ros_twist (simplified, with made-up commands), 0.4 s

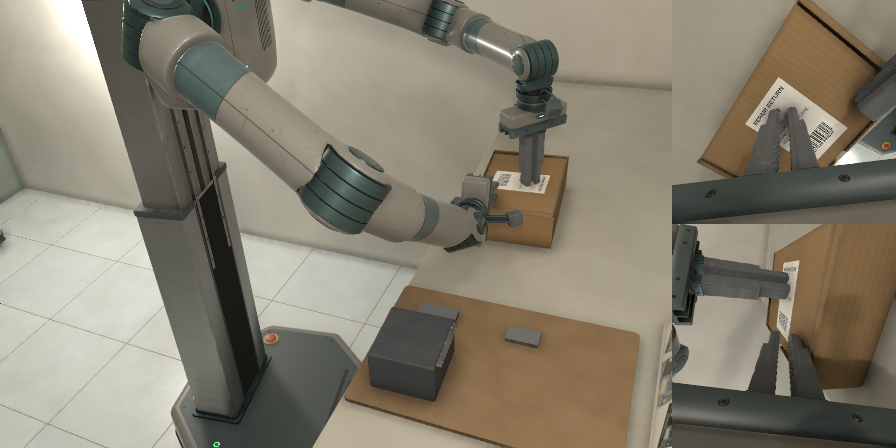R 582 44 94, 13 95 -27, -3 -27 -96, 13. L 656 114 89, 2 -1 -100, -80 -60 -1, 11. Base. Camera 678 -1174 843, -29 78 -55, 96 28 -10

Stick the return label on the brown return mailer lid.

right_twist: {linear: {x: 0.000, y: 0.000, z: 0.000}, angular: {x: 0.00, y: 0.00, z: 0.00}}
right_gripper: {position: 0.016}
left_twist: {linear: {x: -0.082, y: 0.011, z: -0.003}, angular: {x: 0.00, y: 0.00, z: 0.00}}
left_gripper: {position: 0.010}
cmd_vel: {linear: {x: 0.000, y: 0.000}, angular: {z: 0.000}}
